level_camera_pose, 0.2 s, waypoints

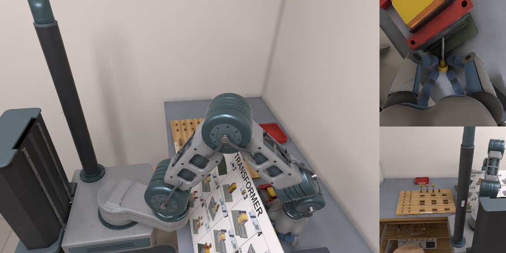R 299 739 447, 2 97 24, 40 21 -89, 33, tips 0 -26 157, 26 0 158, 0 26 158, -26 0 158. Base. Camera 764, 1 60 80, 100 -2 0
R575685362502597524540521411033t500500500i500500500m500500500r500500500 B500500500

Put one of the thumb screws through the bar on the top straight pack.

R575685362502597524540521411012t500512500i488500500m500488500r512500500
